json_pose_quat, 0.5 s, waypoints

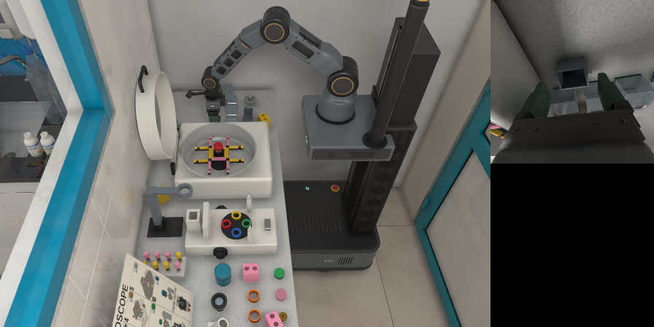R 545 -74 77, -1 0 -100, 0 -100 0, 79. Base. Camera 417 1229 1228, 0 -67 -75, -100 0 0
{"arm": {"position": [0.545, -0.074, 0.077], "rotation": [0.000, -1.000, 0.001, 0.003], "gripper": 0.079}, "base": [0.000, 0.000, 0.000]}

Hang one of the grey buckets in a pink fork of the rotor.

{"arm": {"position": [0.544, -0.074, 0.046], "rotation": [0.000, -1.000, 0.003, 0.000], "gripper": 0.045}}
